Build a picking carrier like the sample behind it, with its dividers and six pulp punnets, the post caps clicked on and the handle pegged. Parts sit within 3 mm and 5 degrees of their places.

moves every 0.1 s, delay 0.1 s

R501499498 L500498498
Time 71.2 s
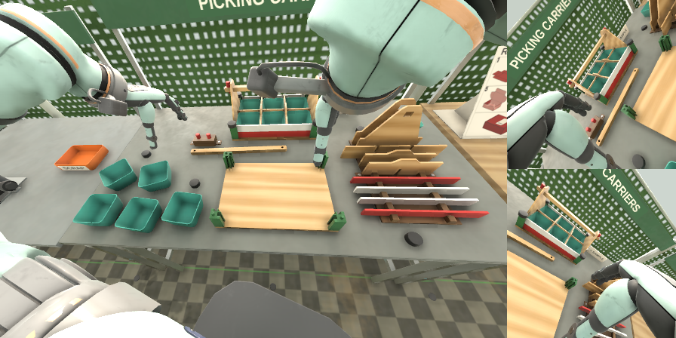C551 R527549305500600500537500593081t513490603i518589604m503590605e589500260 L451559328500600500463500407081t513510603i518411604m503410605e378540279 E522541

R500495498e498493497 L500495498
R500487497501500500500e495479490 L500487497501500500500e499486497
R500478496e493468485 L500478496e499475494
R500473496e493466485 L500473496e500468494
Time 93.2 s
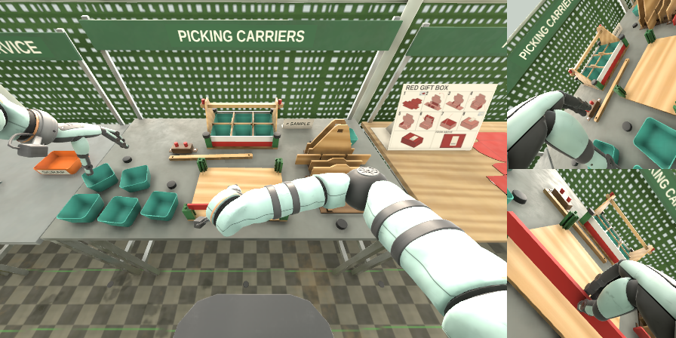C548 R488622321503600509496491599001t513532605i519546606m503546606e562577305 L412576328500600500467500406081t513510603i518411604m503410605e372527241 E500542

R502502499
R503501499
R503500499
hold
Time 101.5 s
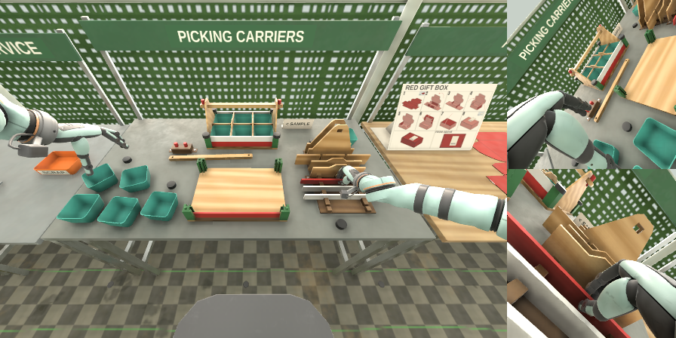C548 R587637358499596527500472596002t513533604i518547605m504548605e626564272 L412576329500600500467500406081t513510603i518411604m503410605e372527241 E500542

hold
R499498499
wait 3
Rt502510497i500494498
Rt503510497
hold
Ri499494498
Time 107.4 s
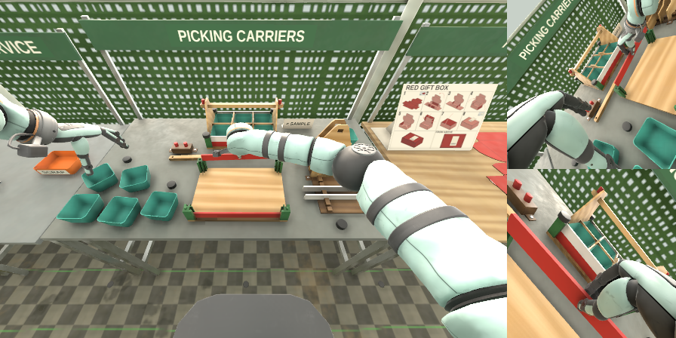C548 R489620375502600509491491599002t514533604i518547605m504547605e553565308 L412576328500600500466500406081t513510603i518411604m503410605e372527240 E500542

R499502498
R498501499
R500501499500500501500
R500502498500500502500
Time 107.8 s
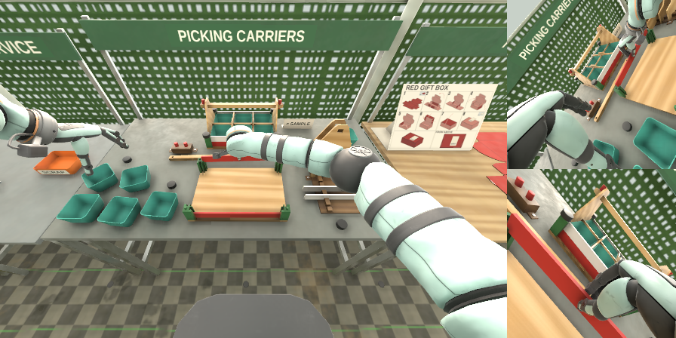C548 R488622375501600509491491599002t514533604i518547605m504547605e553565308 L412576328500600500467500406081t513510603i518411604m503410605e372527240 E500542

R501502499500500503500
R502502499501500503500
R503502499501500502500
R503501499
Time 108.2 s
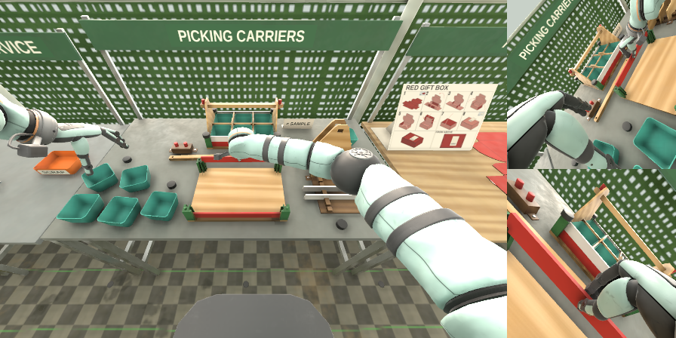C548 R488623375498600510491490599002t514533604i518547605m504547605e554567308 L412576328500600500466500406081t513510603i518411604m503410605e372527240 E500542

R502500499
hold
hold
hold
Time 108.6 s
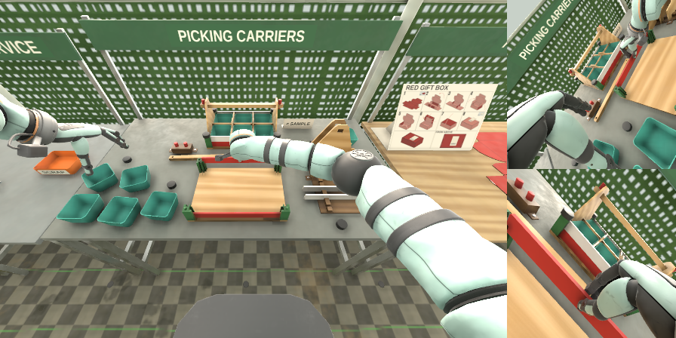C548 R489624375497600510492490599002t514533604i518547605m504547605e554567308 L412576328500600500466500406081t513510603i518411604m503410605e373527240 E500542

R502502499
R501507499
R501512498499500501500
R501514498e494505498
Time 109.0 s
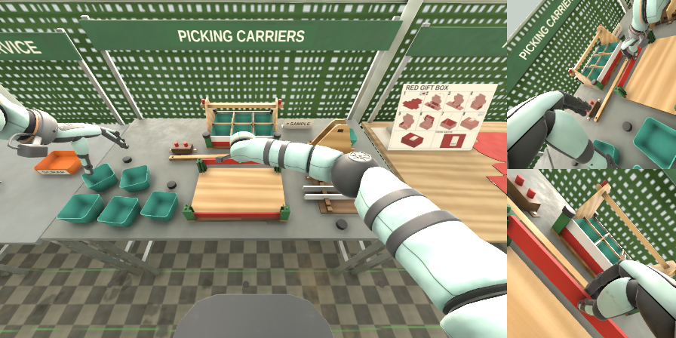C548 R489628375497600509492491599002t514533604i518547605m504547605e554569307 L412576328500600500467500406081t513510603i518411604m503410605e373527240 E500542

R501514499
R501514499
R501512499
R501509498
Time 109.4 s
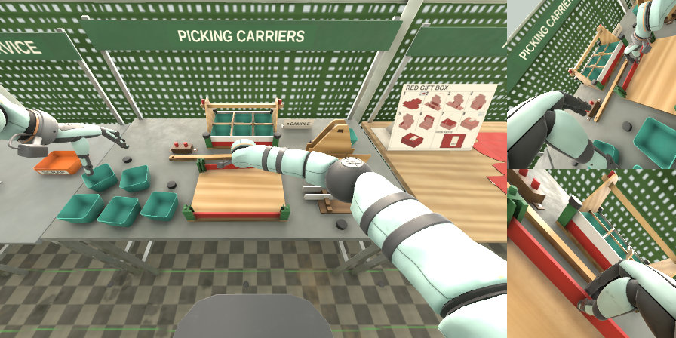C548 R489635375497600508492491599002t514533604i518547605m504547605e551572306 L412576328500600500466500406081t513510603i518411604m503410605e372527240 E500542

R501504498
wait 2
Rt501508498i500495499m500498499
Rt500503499i500498499m500499499
Rt500499500i500501500m500501500
Rt500499500m500501500
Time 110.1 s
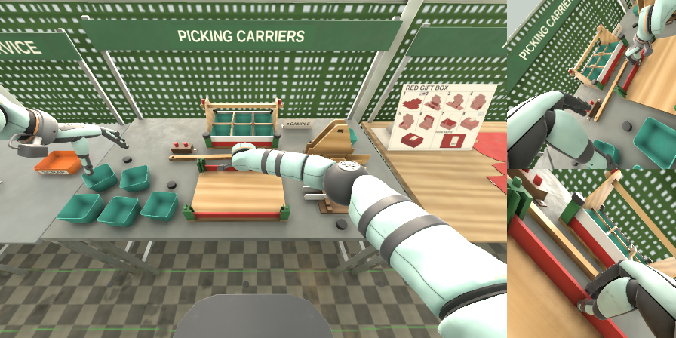C548 R489636375497600509492491599005t514531605i518549606m503548605e551573306 L412576328500600500467500406081t513510603i518411604m503410605e373527240 E500542

Rt500498500i500502500m500502500
Rt500498500i500502500m500503500
Rt500494500i500505500m500505500
Ri500503500m500503501
Rt499496500
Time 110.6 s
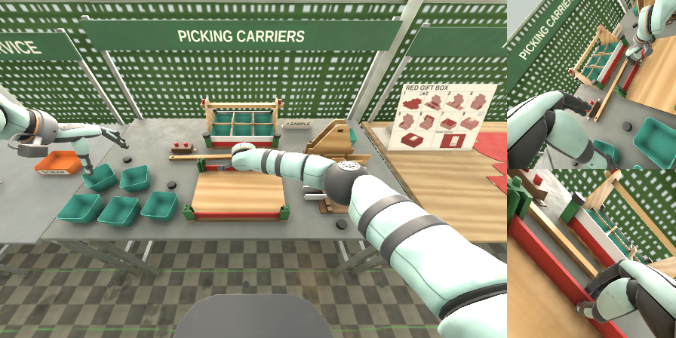C548 R489636375497600509492491599013t514527605i518553606m503552605e551573306 L412576328500600500466500406081t513510603i518411604m503410605e372527240 E500542

Rm500501500
hold
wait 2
R501490499
R501481499
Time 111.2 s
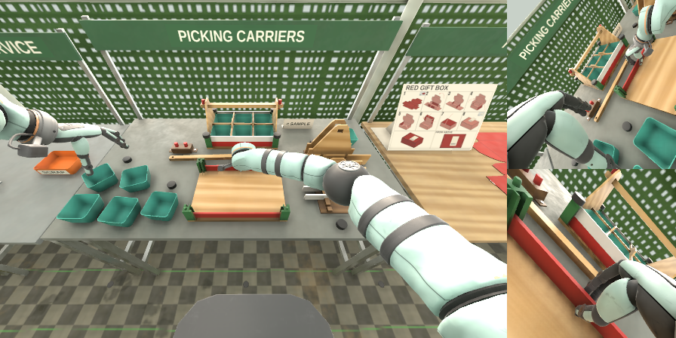C548 R489636375497600509492491599015t513526605i518553606m503553605e552572306 L412576328500600500466500406081t513510603i518411604m503410605e373527240 E500542

R502471499
R504463499
R515459500e521478507
R528459501e531476506
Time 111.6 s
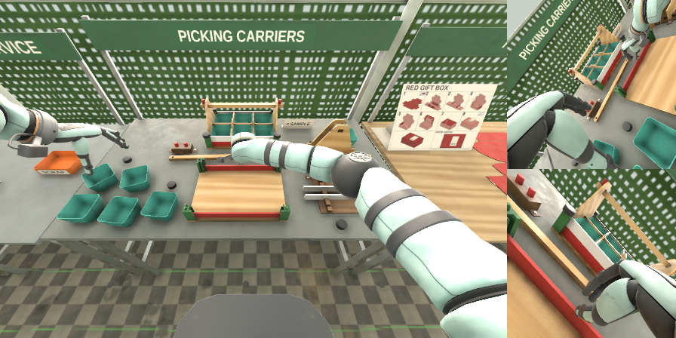C548 R490622375496600509492491599015t513525605i518553606m503553605e558565309 L412576328500600500466500406081t513510603i518411604m503410605e373527240 E500542

R540467503500501500500e538481502
R548474503501501500500e541486499
R550478503501501500500e542488496
R550479504501501500500e539488493
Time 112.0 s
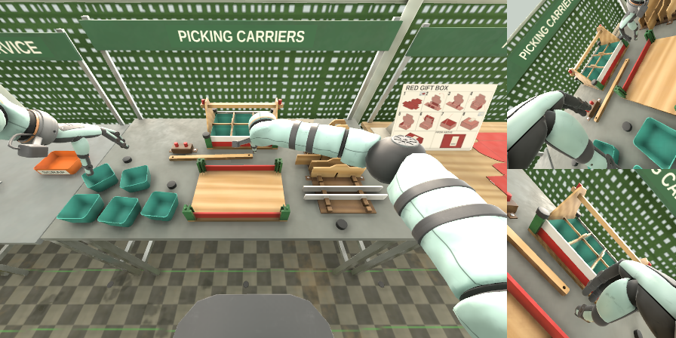C548 R508609377497599510493489599015t513525605i518553606m503553605e577557309 L412577328500600500466500406081t513510603i518411604m503410605e372527240 E500542

R551479504
R550478504500502499500
R550479503501502499500
R550478503
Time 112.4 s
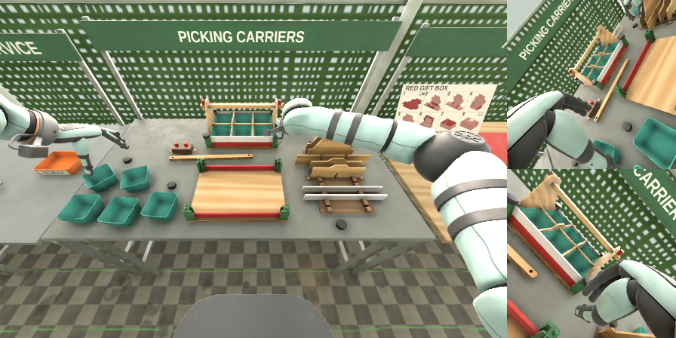C548 R530600379498599512495488599015t513525605i518553606m503553605e594552304 L412577328500600500466500406081t513510603i518411604m503410605e372527241 E500542

R550478504501501500500
R550479504
R550479504501502500500
R549479504e521486484
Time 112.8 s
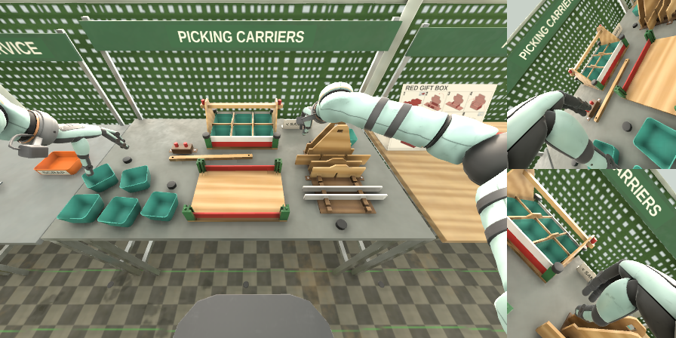C548 R552591381498599513496487599015t513525605i518553606m503553605e606548296 L412577328500600500466500406081t513510603i518411604m503410605e372527241 E500542

R549478504501501499500e518487485
R549479503501501499500
R549487503501502499500
R546499503
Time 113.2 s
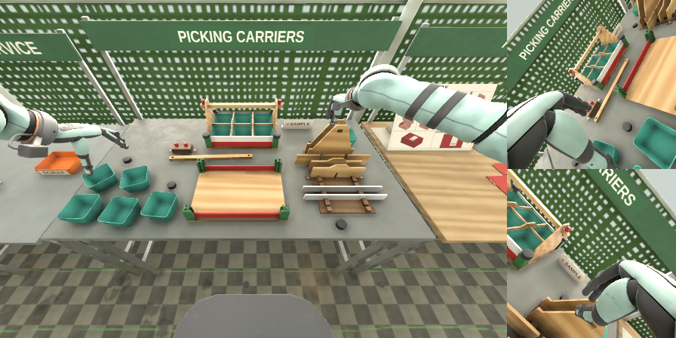C548 R574583384499599515498485599015t513525605i518553606m503553605e614543289 L412577328500600500466500406081t513510603i518411604m503410605e372527241 E500542

R534518502
R521536501501501500500
R511546501
R503551499
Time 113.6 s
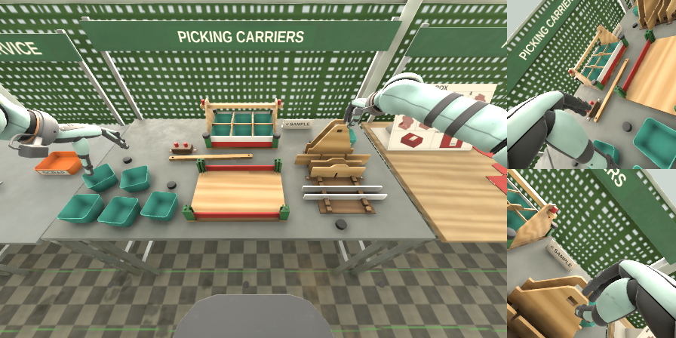C548 R587597385499599516499484599015t513525605i518553606m503553605e617550287 L412577329500600500466500406081t513510603i518411604m503410605e372527241 E500542

R500552499
R500550499e493523505
R500543498
R499533498
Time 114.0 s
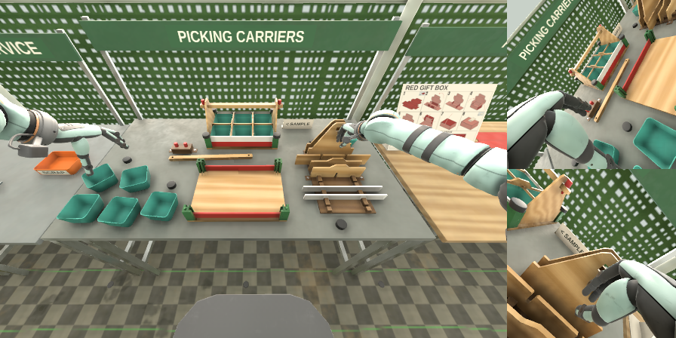C548 R587619385499599516499484599015t513525605i518553606m503553605e614560288 L412576328500600500467500406081t513510603i518411604m503410605e372527240 E500542

R500523499
R500516499
R499512498
R500510498
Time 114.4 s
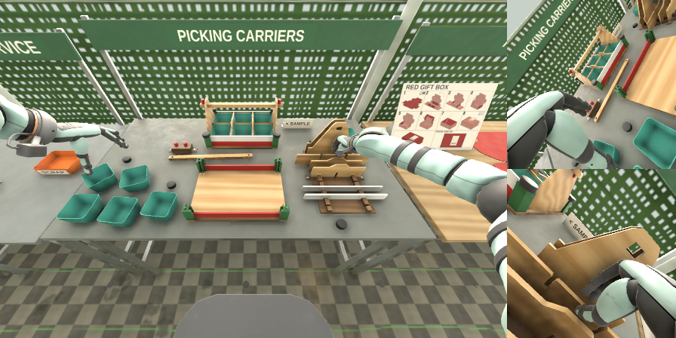C548 R587627385499599516499484599015t513525605i518553606m503553605e613565289 L412576328500600500466500406081t513510603i518411604m503410605e372527240 E500542

R500506499
hold
hold
hold
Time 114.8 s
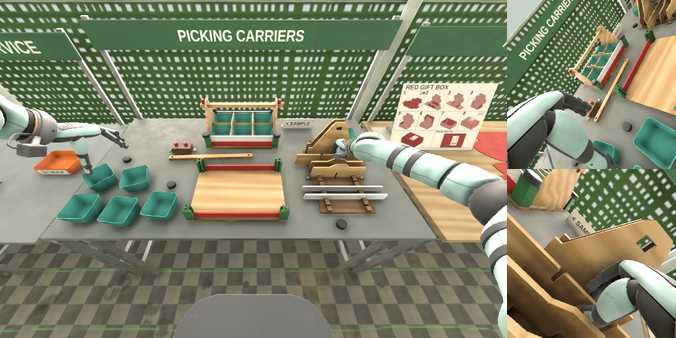C548 R587630385499599516499484599015t513526605i518553606m503553605e612566289 L412576328500600500466500406081t513510603i518411604m503410605e372527240 E500542

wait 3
R499498499t500500499
hold
hold
Rt500499500
Rt500500501i500496499m500498500
Rt500502501i500494500m500495500
Rt500503501
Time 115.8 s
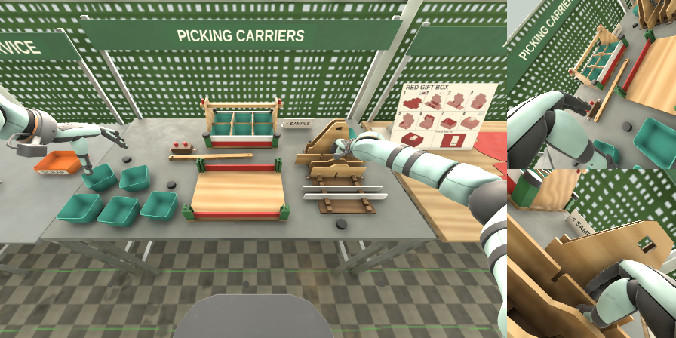C548 R587630385499599516499484599013t513526604i518551605m503552605e612566289 L412576328500600500466500406081t513510603i518411604m503410605e372527240 E500542

Rt500505500i500495500m500495500
Rt500505500i500494500m500495500
Rt500506500i500494500m500495500
Rt500501500i500499499m500495500
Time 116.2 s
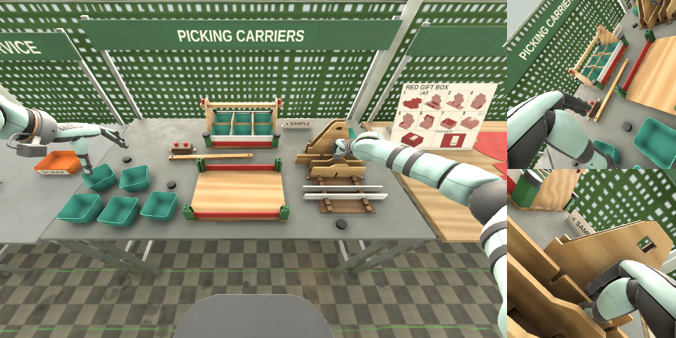C548 R587630385499599516499484599004t513530605i518546606m503547605e612566289 L412576328500600500467500406081t513510603i518411604m503410605e372527240 E500542

Rt500505498i499495498m500499499
Rt501510496i499493497m500499498
Rt501514495i499491497m500498498
hold
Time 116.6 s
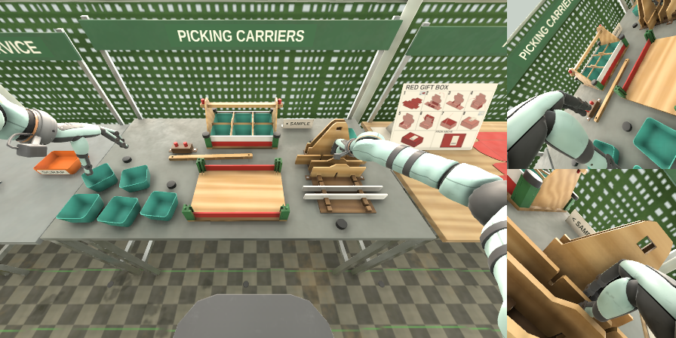C548 R587630385499599516499484599002t513531605i518545606m503546605e612566289 L412576328500600500467500406081t513510603i518411604m503410605e372527240 E500542

Rt501512496
hold
hold
Rt502512496i499494498
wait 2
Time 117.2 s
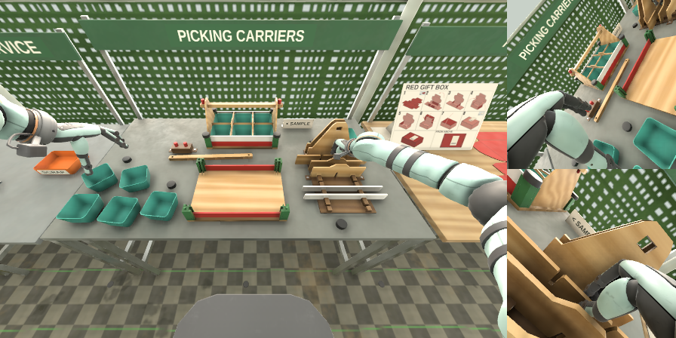C548 R587630385499599516499484599002t513531605i518545606m503546605e612566289 L412576328500600500467500406081t513510603i518411604m503410605e372527240 E500542

hold
Rt501511496
hold
hold
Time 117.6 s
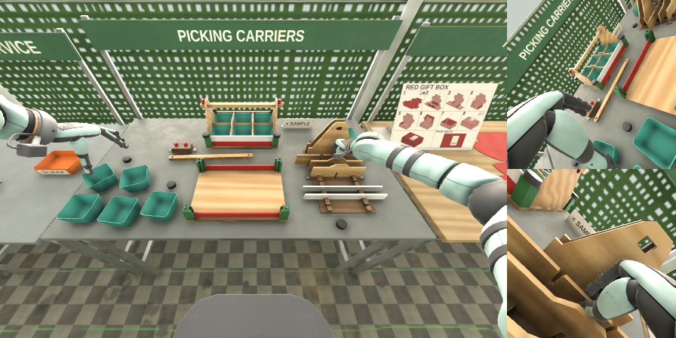C548 R587630385499599516499484599002t513532604i517546606m503546605e612566289 L412576328500600500467500406081t513510603i518411604m503410605e372527240 E500542

hold
hold
R501491498
R501483498
R499476499
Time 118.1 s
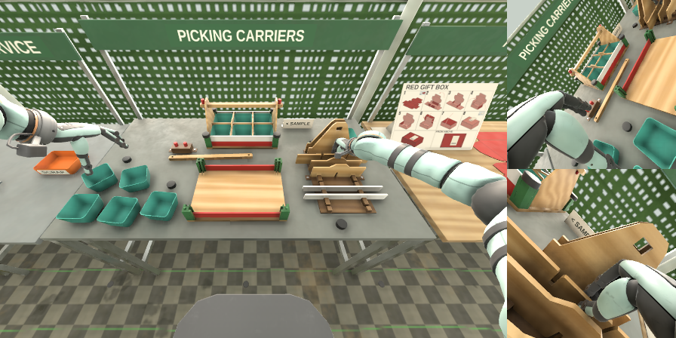C548 R587626385499599516499484599002t513532604i517546606m503546605e613565288 L412576328500600500466500406081t513510603i518411604m503410605e372527240 E500542

R500470499
R500461499
R500452499
R500448499
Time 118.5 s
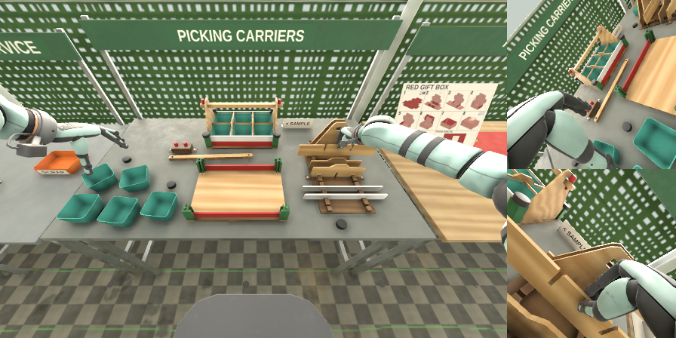C548 R587610385499599516499484599002t513532604i517546606m503546605e616556287 L412576328500600500466500406081t513510603i518411604m503410605e372527240 E500542

R499450498e502475500
R493461496e500480501
R486474494
R473489489
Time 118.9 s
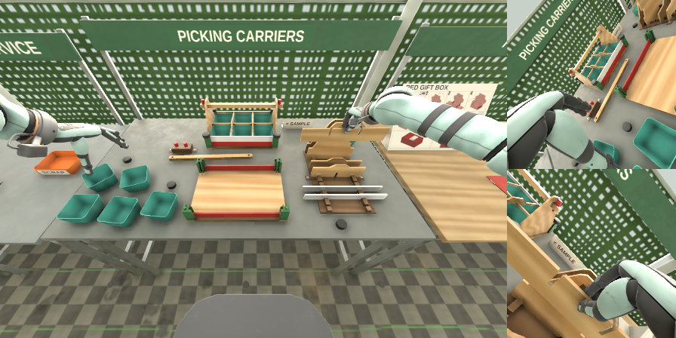C548 R584593384499599516499484599002t513532604i517546606m503546605e617548287 L412576328500600500467500406081t513510603i518411604m503410605e372527241 E500542

R460501485499500500500
R454506483
R452507482499499500500
R452508481
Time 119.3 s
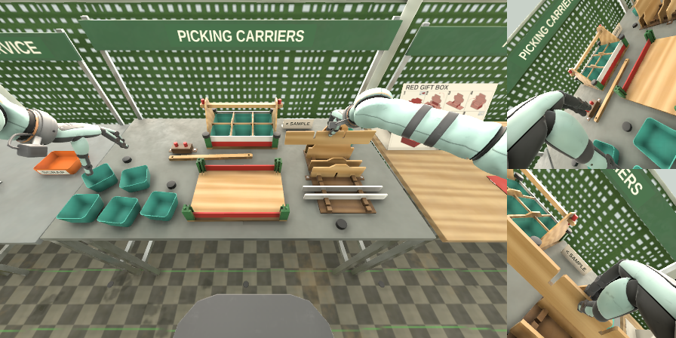C548 R564596377499599515499485599002t513532604i517546606m503546605e613549290 L412576328500600500467500406081t513510603i518411604m503410605e372527240 E500542

R452508481
R452507481499500500500e479504517
R452507482
R452507482
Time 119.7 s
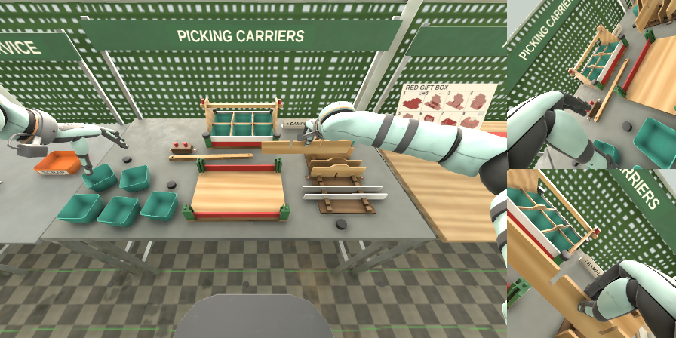C548 R542600369500599514499486599002t513532604i517546606m503546605e605552297 L412576328500600500467500406081t513510603i518411604m503410605e372527241 E500542

R452508481499499500500
R452507482
R453507482
R453507481499500500500e463505515
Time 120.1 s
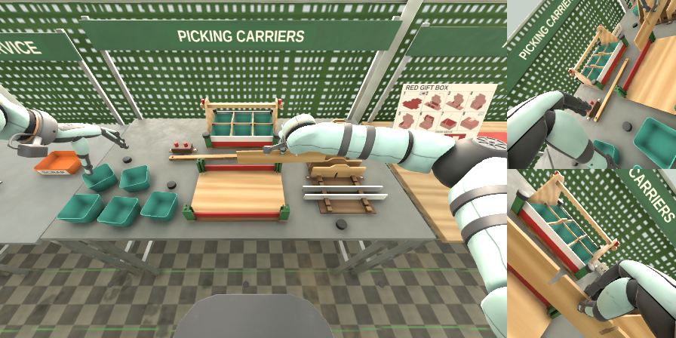C548 R521604361500599513498487599002t513532604i517546606m503546605e591556304 L412576328500600500467500406081t513510603i518411604m503410605e372527240 E500542

R453507481
R453507481
R453507482
R457508483
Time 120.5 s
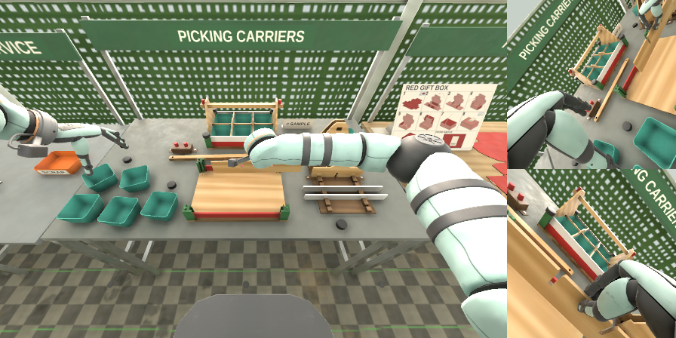C548 R499608353500599512498488599002t513532604i517546606m503546605e573559309 L412577328500600500467500406081t513510603i518411604m503410605e372527241 E500542

R464511485499500500500
R477520490
R490527495e487515498
R498524497e494512498
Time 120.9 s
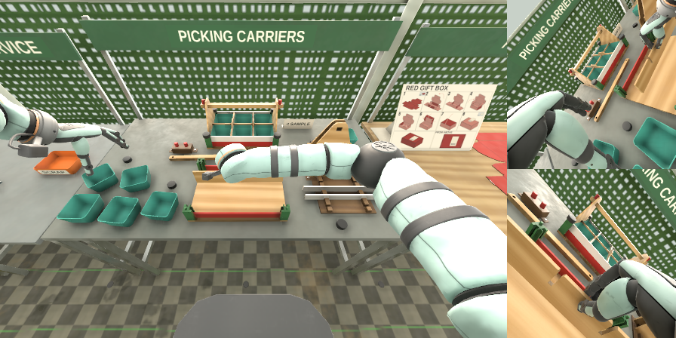C548 R488617349501599511498489599002t513532604i517546606m503546605e562564309 L412576328500600500466500406081t513510603i518411604m503410605e373527241 E500542

R501517498
R502509499
hold
hold
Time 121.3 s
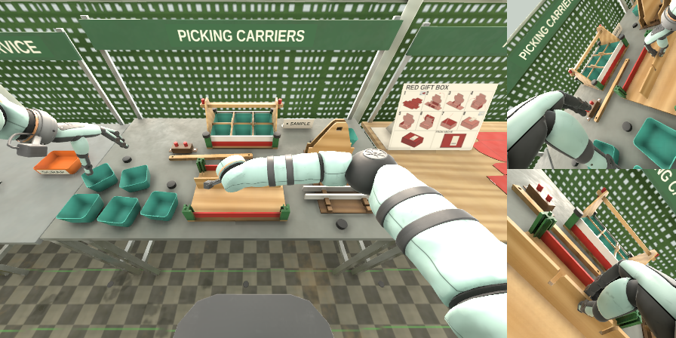C548 R488623348500599511498489599002t513532604i517546606m503546605e561567308 L412576328500600500466500406081t513510603i518411604m503410605e372527240 E500542

hold
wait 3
R502498500
hold
R501498499
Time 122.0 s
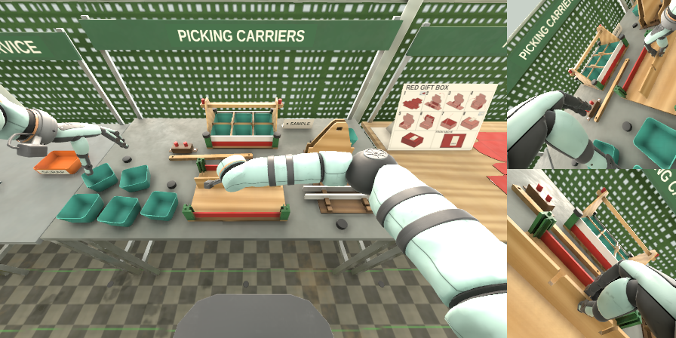C548 R488622348500599511498489599002t513532604i517546606m503546605e562567308 L412576328500600500466500406081t513510603i518411604m503410605e372527240 E500542

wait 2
R501502498503499502500
R501507497504499503500
R502510497503499503500
R502511498502499502500
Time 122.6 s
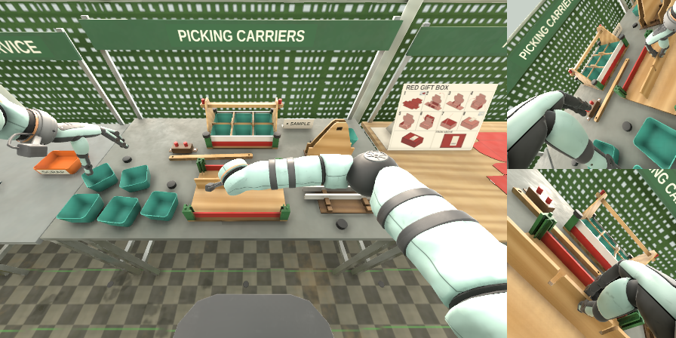C548 R488625348497599515498485599002t513532604i517546606m503546605e563570308 L412576328500600500467500406081t513510603i518411604m503410605e373527240 E500542

R501508498
R501504498
R501501499
hold
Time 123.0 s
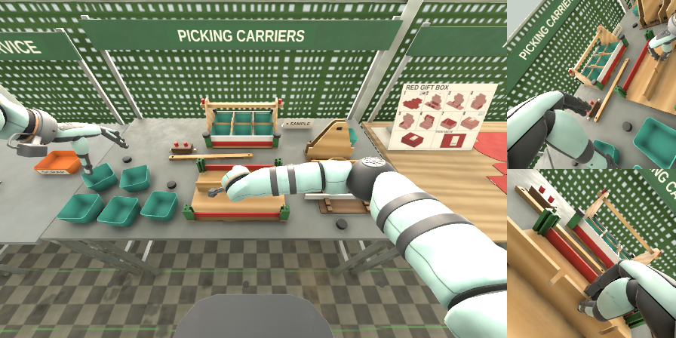C548 R488629348496599516497484599002t513532604i517546606m503546605e563572307 L412576328500600500466500406081t513510603i518411604m503410605e372527240 E500542

hold
R501498500501500500500
R501497500
R501498499
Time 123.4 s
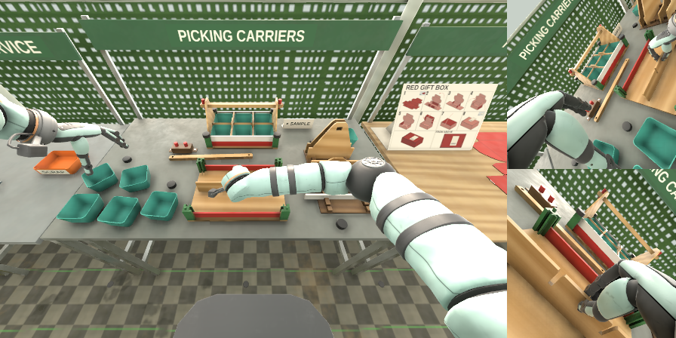C548 R488629348496599517497483599002t513532604i517546606m503546605e563572307 L412576328500600500467500406081t513510603i518411604m503410605e372527240 E500542

R501499499
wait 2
Rt501505498i500496499m500498499
Rt499500500i500499500m500499500
Rt500499500i500501500m500501500
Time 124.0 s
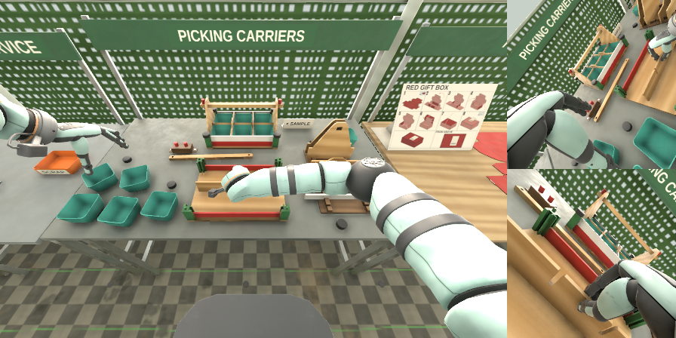C548 R488629348496598517497483598002t513531604i518546607m503546605e563572307 L412576328500600500467500406081t513510603i518411604m503410605e372527241 E500542

Rt500499500i500502500m500502500
Rt500498500i500503500m500503500
Rt500498500i500507501m500504500
Rt500495500i500511499m500505500
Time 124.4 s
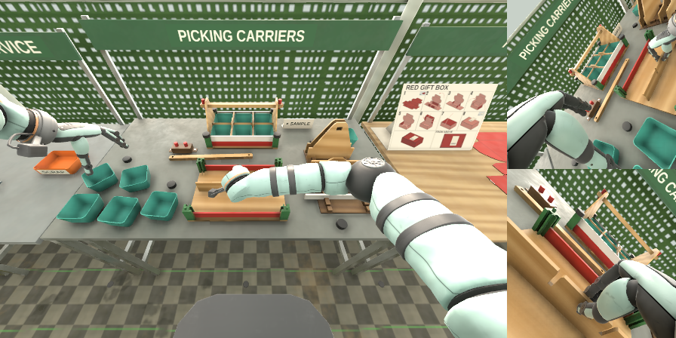C548 R488629348496598517497483599006t512528605i517546606m503549605e563572307 L412576328500600500466500406081t513510603i518411604m503410605e372527241 E500542

hold
Rt500498500i500505498
Ri500501499
Ri500498500
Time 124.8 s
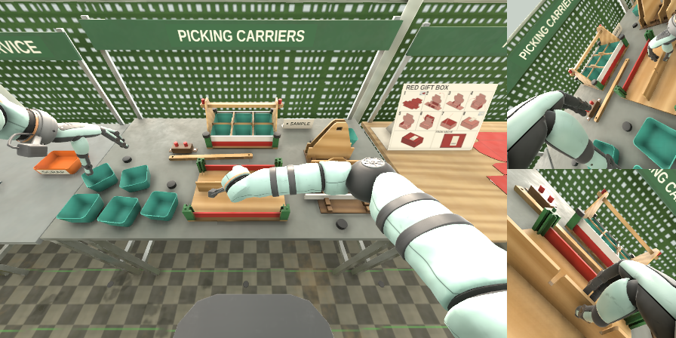C548 R488629348496598517497483599016t512525605i517555605m503553605e563572307 L412576328500600500466500406081t513510603i518411604m503410605e372527240 E500542

hold
hold
hold
hold
